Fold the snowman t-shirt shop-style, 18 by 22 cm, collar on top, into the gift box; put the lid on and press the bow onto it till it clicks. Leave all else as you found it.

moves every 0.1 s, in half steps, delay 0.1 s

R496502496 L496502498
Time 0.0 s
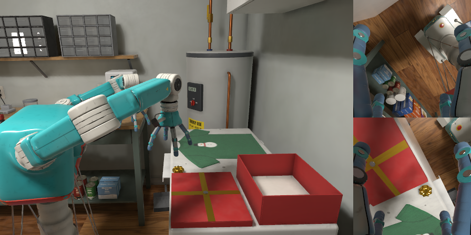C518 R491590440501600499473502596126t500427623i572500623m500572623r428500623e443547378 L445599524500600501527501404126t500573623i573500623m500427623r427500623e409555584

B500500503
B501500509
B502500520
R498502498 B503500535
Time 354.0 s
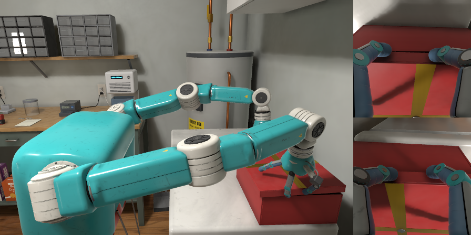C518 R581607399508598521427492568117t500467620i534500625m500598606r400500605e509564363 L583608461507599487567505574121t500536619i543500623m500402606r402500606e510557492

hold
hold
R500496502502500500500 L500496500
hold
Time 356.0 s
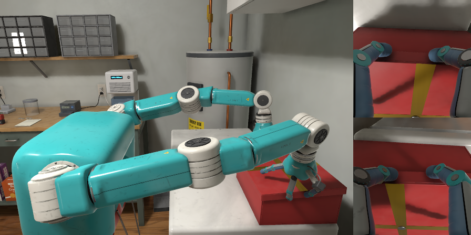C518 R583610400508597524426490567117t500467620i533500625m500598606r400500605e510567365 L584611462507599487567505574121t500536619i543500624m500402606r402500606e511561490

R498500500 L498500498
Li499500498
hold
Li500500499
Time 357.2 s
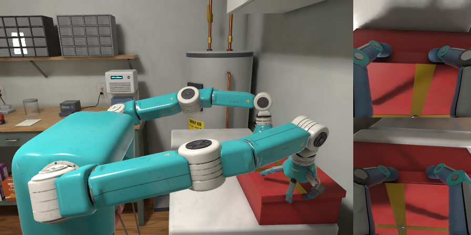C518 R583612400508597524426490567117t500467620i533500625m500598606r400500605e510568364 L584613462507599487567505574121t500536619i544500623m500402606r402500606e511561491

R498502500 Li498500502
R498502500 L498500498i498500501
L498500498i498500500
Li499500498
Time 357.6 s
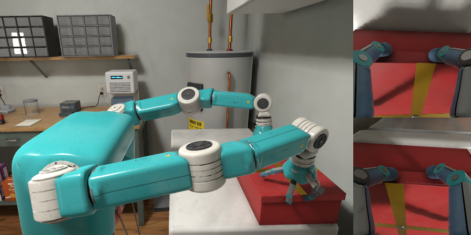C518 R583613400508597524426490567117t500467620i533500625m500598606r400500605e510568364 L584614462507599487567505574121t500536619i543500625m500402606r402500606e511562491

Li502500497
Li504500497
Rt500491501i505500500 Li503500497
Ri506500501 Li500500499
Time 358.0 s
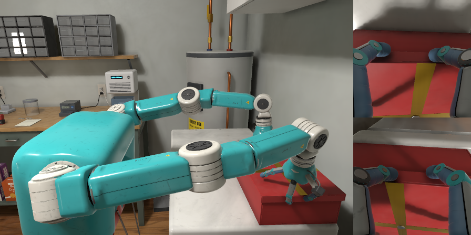C518 R583613400508597524426490567119t500465620i534500625m500598606r400500605e510568364 L584614462507599487567505574121t500536619i545500622m500402606r402500606e511562491

Rt500491501i506500501 Li498500501
R498498500t500490501i506500500 Li498500502
Rt500492501i506500500
Rt500492501i504500500 Lt500498499
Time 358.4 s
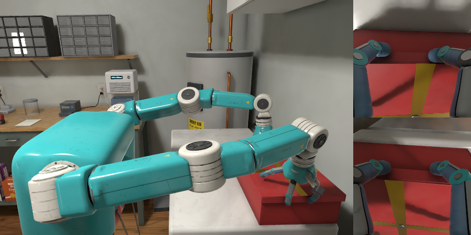C518 R583613400508597524426490567126t500453622i542500625m500598606r400500605e510568364 L584614462507599487567505574120t500536619i544500623m500402606r402500606e511562491

Rt500495501i503500499
Ri503500499 Lt500497498
Rt500499500
Ri504500499
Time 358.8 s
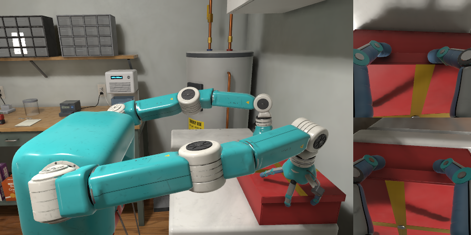C518 R583613400508597524426490567126t500448623i545500625m500598606r400500605e510568364 L584614462507599487567505574119t500534617i544500623m500402606r402500606e511562491

Ri504500499
Rt500499499i504500499 Lt500499500
Rt500498499i504500499
Rt500501500i505500499r501500501 L498496500
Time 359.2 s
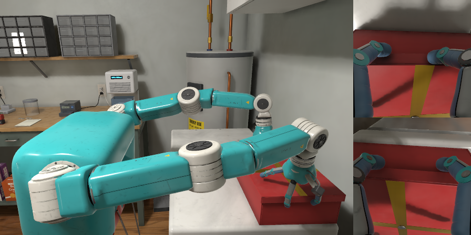C518 R583613400508597524426490567126t500447622i549500624m500598606r400500605e510568364 L584614462507599487567505574119t500534617i544500623m500402606r402500606e511562491

R498494496 L497494506
R495490494500500498500i502500500 L495490513500502498500
R497480494497502494500t500502500 L497478510499504494500t500499499
R500470496497506492500t500502499 L499468506497506488500
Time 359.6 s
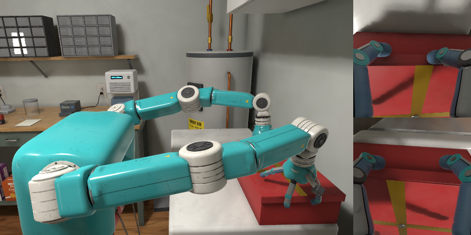C518 R583611399510597523426492567126t500449622i553500623m500598606r401500606e510567361 L584612464509599486568504573118t500533617i544500623m500402606r402500606e511559494

R502466500499506488500 L502462502497506486500
R504468504498506486500 L504464500496504484500
R511474507498504486500t500499500 L507470491498500484500
R515480510498502486500 L507476489498498484500
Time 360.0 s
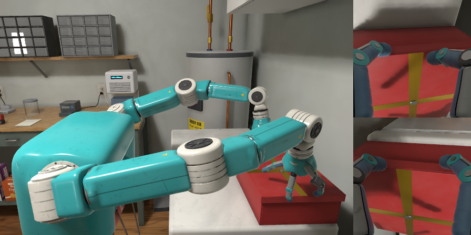C518 R585605400520595522429499570126t500450621i553500623m500598606r401500606e509563356 L586605463519597484570498571117t500533616i544500623m500402606r402500606e508552500

R515486512498502486500t500499501 L507482489499500488500
R513490509499502490500 L505488491499500492500
Rt500501500 L503492492
R500496502 L500496498500500498500
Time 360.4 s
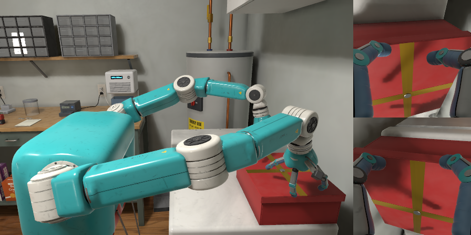C518 R588603402527594521430505571126t500449622i553500623m500598606r401500606e509562358 L588603461525595483569494572117t500533616i544500623m500402606r402500606e508551500

hold
R498496500
hold
Rt500499500 Lt500499500i499500500
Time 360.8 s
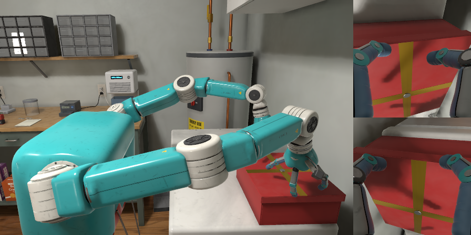C518 R588603402527594521430505571126t500450622i553500623m500598606r401500606e509562358 L588603461526595483569494572117t500533616i544500623m500402606r402500606e507550500

Lt500495503i496500502m500509508r509500508
Rt500498501 Lt500479506i488500506m500535521r535500521
Rt500499500 Lt500464503i480500507m500557524r557500524
Rt500501500 Lt500453492i479500505m500564517r564500517
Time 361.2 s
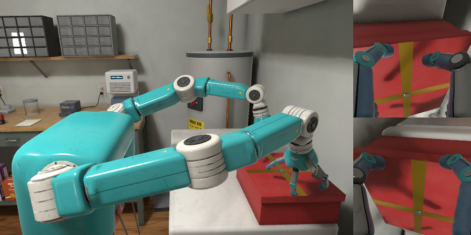C518 R588603402527594521430505571126t500448622i553500623m500598606r401500606e509562358 L587603461526595483569494572070t500514623i535500629m500430625r430500625e507550500

Rt500502499 Lt500463488m500552506r552500506
Lt500479490i491500500
Lt500494496i495500500m500511499r512500499
Lt500499499i472500488m500532487r526500490
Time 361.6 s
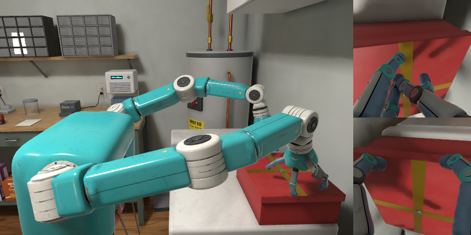C518 R588603402527594521430505571126t500450621i553500623m500598606r401500606e509562358 L587603461526595483569494572000t500481614i521500631m500474632r478500632e507550500

Rt500499501 Lt500506501i445500441m500560440r555500444
Lt500516502i467500399m500541397r537500398
Rt500498501 Lt500518497i501500396m500514389r505500392
Rt500499500 Lt500517498i505500398r501500393
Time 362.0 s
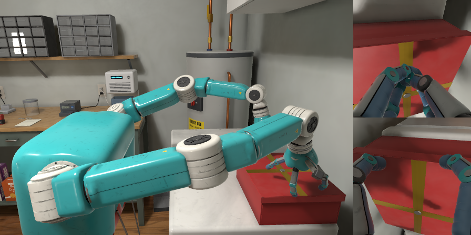C518 R588603402527594521430505571126t500449622i553500623m500598606r401500606e509562358 L587603461526595483569494572000t500491611i501500619m500490625r496500623e507550500

Rt500501499 Lt500513502i505500399m500507394
Lt500508504i505500401m500504396r498500396
Li505500403m500503398r497500399
Rm500500501r501500501 Lt500508508i506500405r497500402
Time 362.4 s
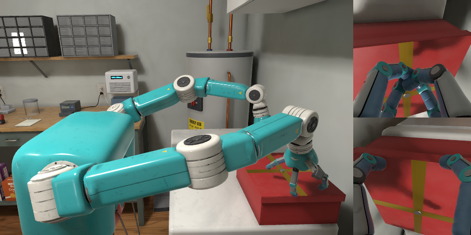C518 R588603402527594521430505571126t500450621i553500623m500598606r401500606e509562358 L587603461526595483569494572000t500493601i502500611m500493615r496500612e507550500

Rt500510504i496500502m500491508r510500509 Lt500509510i507500407m500502404r496500405
Rt500528506i486500506m500465522r536500522 Lt500510513m500501409r495500408
Rt500547502i475500507m500443524r557500524 Lt500510515i508500411m500500411r494500410
Rt500557490i473500505m500436517r563500517
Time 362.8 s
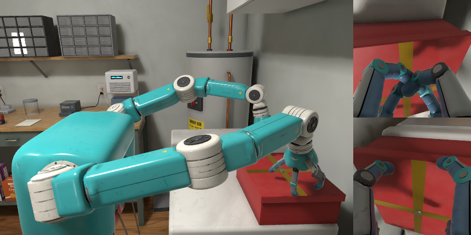C518 R588603402527594521430505571081t500476628i543500629m500571625r430500625e509562358 L587603461526595483569494572000t500494594i503500605m500493606r496500606e507550500

Rt500549481i479500502m500447505r552500505 Li509500413m500499413r493500412
Rt500527485
Rt500509494m500489499r513500499 Lt500510517m500497413r492500412
Rt500501499i474500491m500469488r525500491 Lm500496413r491500412
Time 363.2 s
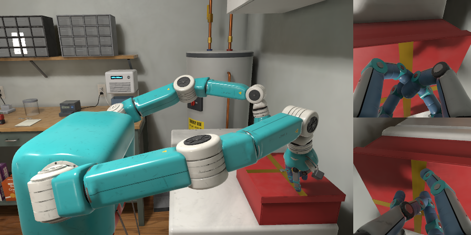C518 R588603402527594521430505571000t500519614i523500631m500525632r479500631e509562358 L587603461526595483569494572000t500495593i503500604m500493606r495500605e507550500

Rt500492503i444500445m500441441r555500444 Lt500509517
Rt500485501i462500401m500459397r537500399 Lt500508517
Rt500484498i495500395m500486389r503500392 Lt500509518m500495414
Rt500487497i499500397r496500393 Lt500509517
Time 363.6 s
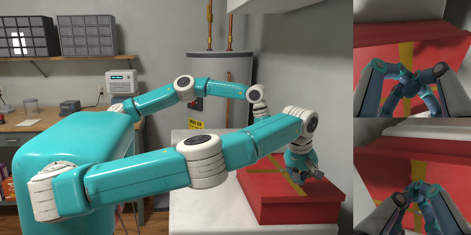C518 R588603402527594521430505571000t500508612i503500620m500510625r497500622e509562358 L587603461526595483569494572000t500496593i503500604m500493605r495500604e507550500

Rt500488501i500500399m500493393r495500394 Lt500508517
Rt500492503i501500401m500496396r494500397 Lt500509518
Rm500497399r493500400 Lt500508516
Ri502500406m500498403r493500403 Lt500509517m500495414
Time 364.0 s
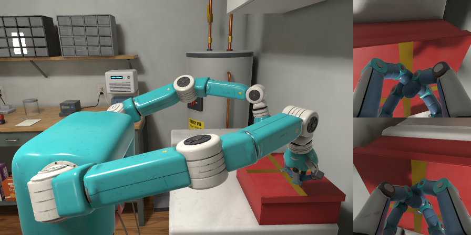C518 R588603402527594521430505571000t500507600i504500610m500506612r497500611e509562358 L587603461526595483569494572000t500496592i503500604m500493605r495500604e507550500

R498500500t500491511i503500409m500500408r492500406 L498500500t500508516
R498506500t500490513i503500411 L498506500t500509518m500495414
R498514500i503500412m500501411r492500409 L498514500t500509518r493500414
R498518498i504500413r494500411 L498518500t500509517m500497415r491500413
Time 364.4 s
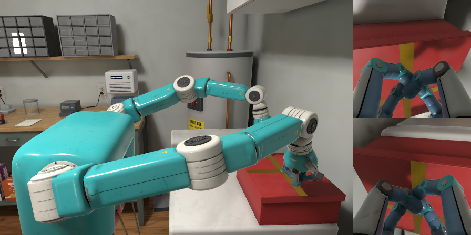C518 R588605402527594521429505571000t500506595i505500605m500506607r496500606e509563358 L587605461526595483570494572000t500496592i503500603m500493604r495500603e508551501

R498518498m500502413 L498518500r493500414
R498518500i504500414r494500412e499504494 L498518500t500510517r491500413
R498516500m500503414r493500412 L498516500i506500417m500496414r493500415
R498512500i505500415m500505413 L498514502t500511519i507500417m500498416r491500414
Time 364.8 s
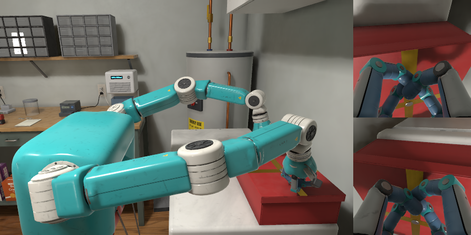C518 R588610402527594521430505571000t500505594i505500605m500506606r496500605e510565356 L587610461526595483569494572000t500496591i503500602m500493603r495500602e508553501

R498510500 L498510500m500496415r493500415
R498506500t500492516 L498506500t500512519i508500417m500498416r494500416
R498502500 L498502500i506500418r491500415
Li504500418m500496416r492500415
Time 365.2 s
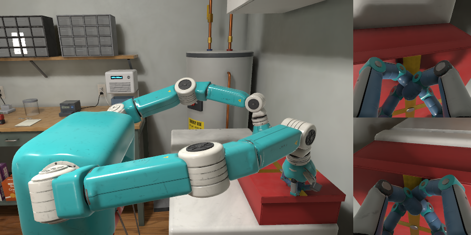C518 R588612402527594521429505571000t500505593i505500605m500506606r496500605e510566356 L587612461526595483569494572000t500497589i504500600m500492602r495500601e508554502

Ri511500412r494500412 Li507500418m500497416r493500417
Ri518500410 Lt500509520i506500420m500498418r494500417
Ri522500412 Lt500509521i503500422m500499420r496500419
R498500500t500492515i522500413 L498498500t500508527
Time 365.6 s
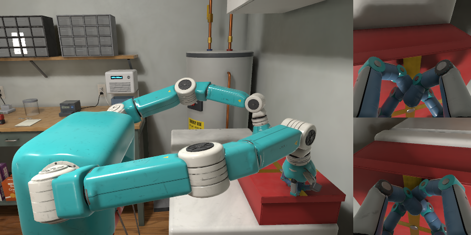C518 R588612402527594521430505571000t500505593i505500604m500506606r496500605e510566356 L587612461526595483569494572000t500501576i505500587m500492592r492500589e508554502

R498502500t500491516 L498500500t500507532i504500432r497500429
R498504500 L498502500i505500436m500498430r496500432
R498506500i523500413r493500412 L500504500t500500538i503500442m500494432r498500435
R500508500i523500414 L500504500t500499542i504500449m500494439r493500445
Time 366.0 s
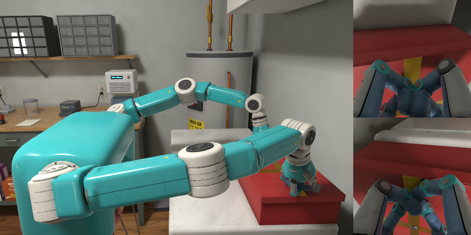C518 R588612402527594521430505571000t500505593i505500603m500507605r496500604e510566356 L587613461526595483569494572000t500510572i510500560m500497566r490500560e509554502

R500508500 L498502498t500496537i503500459m500492454r495500457
Rr495500413 L498500498t500498536i504500461r493500459
Ri521500414m500503415r493500413 L500498500t500497536i502500460r496500458
R498508500r497500413 Lt500496534i503500459m500492454r495500457
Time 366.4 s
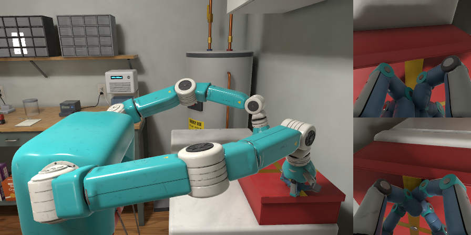C518 R588612402527594521430505571000t500505592i505500603m500507604r496500603e510566356 L587614461526595483569494572000t500510575i510500560m500497566r490500560e509554502

Ri523500415m500504414r494500413 Lt500495535i504500461r494500459
Ri521500415m500502415r495500414 Lt500495533i502500461m500493453r496500458
Ri523500415m500504415r493500414 Lt500496534i503500459r496500457
Ri521500415m500502416r495500414 L498498500t500498535i504500461r496500459
Ri520500413m500504415r493500414 L498500500t500496535i502500461r495500458
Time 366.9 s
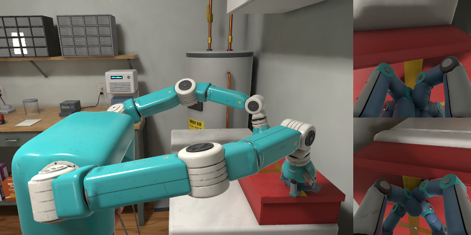C518 R588612402527594520430505571000t500504591i505500602m500507604r495500603e510566356 L587614461526595483570494572000t500510575i510500560m500498566r490500560e509554502

Rt500492517i522500414m500502416r495500415 L500502500t500498535i503500460r493500460
Ri521500414m500500415r497500414 L500502500t500496535i504500462r496500459
Ri522500415m500503414r494500413 Lt500494533i502500461r495500458
Ri521500415m500502415r495500414 Lt500495533i503500460m500494452r494500460
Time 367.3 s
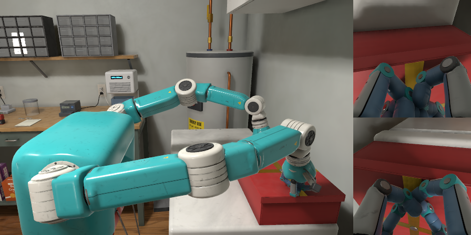C518 R588612402527594520430505571000t500505591i505500602m500507603r495500602e510566356 L587615461526595483569494572000t500510576i510500560m500498566r490500560e509555502

Rt500491517i523500415m500504414r493500414 Lt500494533i504500462r496500459
Ri521500415m500502416r495500415 Lt500495533i502500461r495500458
Ri522500415m500504415r496500415 Lt500494533i502500460r494500460
Rt500490518i522500415m500502416r493500414 L500498500t500495533i504500462r497500459
Ri521500416m500500415r494500414 L498500500t500497535i502500462r496500458
Ri520500415m500503416r496500416 L498502498t500495534i502500460r496500460
Ri522500420m500502418 L500502500t500497535i504500462r495500458
R500504500t500490528 L500500500t500495534i502500462m500495452r494500460
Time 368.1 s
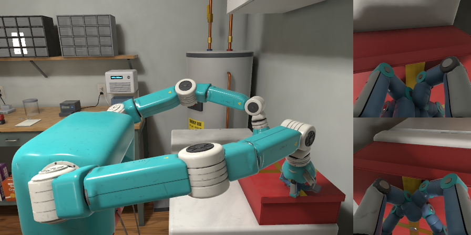C518 R588613402527594520429505571000t500502580i506500591m500508595r493500592e510566356 L587615461526595483569494572000t500510576i510500560m500498566r490500560e509555502

Rt500493530 Lt500497535i502500460r496500460
Rt500497536i508500432r497500431 Lt500494534i504500462r495500458
Rt500499540i505500440m500501433r498500439 Lt500496535i502500462r494500460
Rt500504543i504500448m500507441r496500447 Lt500494534i502500460r496500460
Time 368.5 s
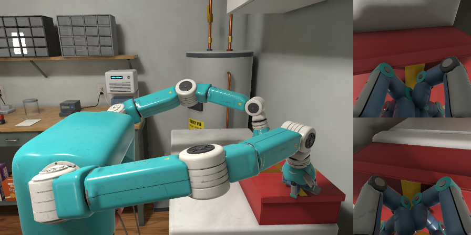C518 R588614402527594521429505571000t500490568i509500562m500502569r491500562e510567356 L588615461526595483569494572000t500510576i510500560m500498566r490500560e509555502

Rt500503538i502500459m500509452r498500456 Lt500496535i504500462r495500458
R500498502t500505535i503500461r498500458 L500498498t500494534i502500462m500495451r494500460
R503500508t500502536i501500460r497500457 L501498492t500496535i502500461r497500460
R503502512i502500459r495500459 L505498487t500494534i504500462r496500458
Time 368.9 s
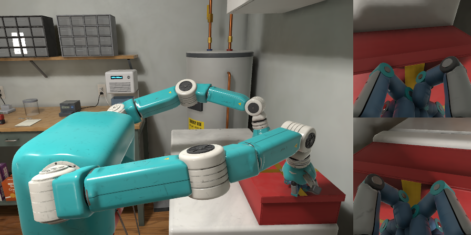C518 R588614402527594521430505571000t500490574i510500560m500503566r490500560e510567357 L588615461526595483569494572000t500510576i510500560m500498566r490500560e509556501

R505502512t500504536i504500461r497500458 L507496487t500496535i502500462r496500460
R505502512t500504534i501500461r496500457 L505496489t500494535i502500461r495500459
R505502512t500502536i502500459r495500459 L505498489t500496535i504500462m500496451r494500461
R503500510t500503536i504500461r497500458 L503498494t500494535i502500462r496500460
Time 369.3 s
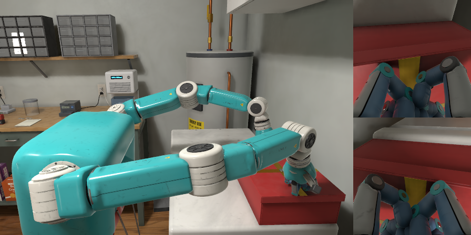C518 R590615405527594521429504571000t500490574i510500560m500503566r490500560e510569363 L589615458526595483570494572000t500510576i510500560m500498566r490500560e510558497

Rt500504534i504500457m500509451r496500457 L502498496t500493532i502500461r495500459
Rt500504536i510500450r495500459 Lt500494535i504500463r494500461
Rt500505534i512500451r498500459 Lt500493532i502500462r496500460
Rt500502536i509500450r497500457 Lt500494535i502500461r496500459
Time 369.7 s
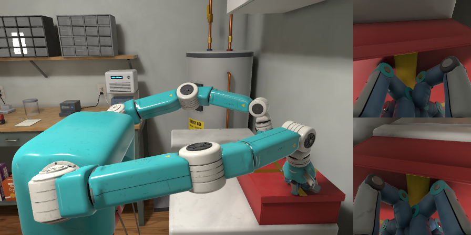C518 R590615405527594521430505571000t500490574i510500560m500503566r490500560e510569364 L590615457526595483570494572000t500510576i510500560m500498566r490500560e510558496

R498500500t500504535i510500448r497500459 Lt500493532i504500463r494500461
R500502500t500503536i510500450m500510451r496500458 L498500500t500494535i502500462r497500460
R500504500t500504534i507500448r494500460 L498502500t500493532i502500461r496500459
R500506500t500502535i507500446r497500459 L498504500t500494533i504500463r496500460
Rt500504534i508500448m500510450r496500458 L500502500t500493532i502500462r495500459
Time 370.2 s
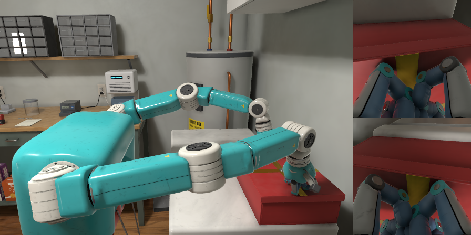C518 R590615405527594520430505571000t500490575i510500560m500503566r490500560e510569365 L590616457526595483570494572000t500510576i510500560m500498566r490500560e510558497

Rt500502535i504500447r494500460 Lt500494533i502500461r494500461
R500506500t500504535i505500445r497500459 Lt500496534i507500458r496500460
Rt500503536i505500447r496500458 Lt500494533i509500453r495500459
Rt500504534i502500446r495500460 Lt500496534i511500450r494500461
Rt500502535i503500444r497500459 Lt500494533i511500452r496500460
Rt500504534i503500446r496500458 L500502500t500496534i508500450r496500459
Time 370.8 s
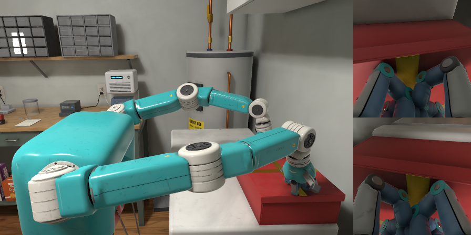C518 R590615405527594520430505571000t500490575i510500560m500503566r490500560e510569365 L590617457526595483569494572000t500510576i510500560m500498566r490500560e510559496

Rt500502535i504500445r496500460 Lt500494533i509500448r494500461
Rt500504535i506500447r495500458 L498504500t500496534i507500449r497500460
R500506500t500503536i503500446r494500460 L498506500t500494533i508500448m500497451r496500459
Rt500504533i504500445m500509449r496500460 Lt500496534i508500449r496500460
Rt500502534i505500447r496500458 Lt500494533i505500448r495500459
